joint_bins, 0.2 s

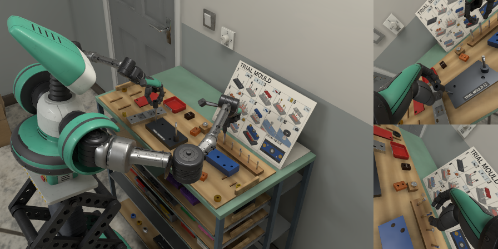R joints 89 53 -78 84 91 -57 -11, 616 -214 114, 1 1 -100, 77 64 2, 26, tips 15 26 124, 24 67 125, 7 67 125, -10 40 66, -21 39 60. L joints 93 47 -80 126 55 -85 72, 468 77 144, 2 -1 -100, -100 9 -2, 15, tips 16 -30 124, 24 -61 125, 7 -59 125, -10 -43 56, -22 -42 51. Torso joints 239. Base. Camera -306 -1141 1121, 49 63 -61, 79 -61 0

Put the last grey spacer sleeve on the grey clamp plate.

128 128 128 128 128 128 128 69 128 128 128 128 128 128 128 128 128 128 128 128 128 128 128 127 128 128 128 127 128 128 2 128 128 128 128 128 128 128 128 128 128 128 128 128 128 128 128 128 128 128
